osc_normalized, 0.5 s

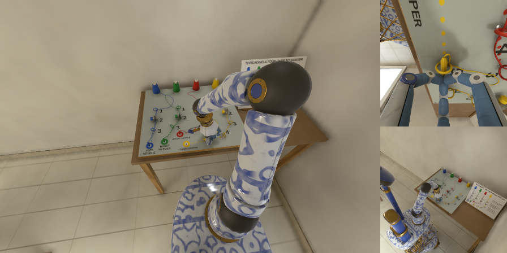R 414 -26 803, 1 -30 -95, 87 -47 15, 0, tips 0 -8 133, 7 4 133, -6 4 132. Base. Head -6 51. Camera 15 142 1427, 62 -7 -78, -11 -99 0

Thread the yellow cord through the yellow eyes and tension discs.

[-0.001, 0.044, -0.031, 0.070, -0.003, -0.001, 1.00, 0.000, 0.000, 0.000, 0.000, 0.000, 0.000, 0.000, 0.000, 0.000, 0.000, 0.000, 0.000, 0.000, 0.000]
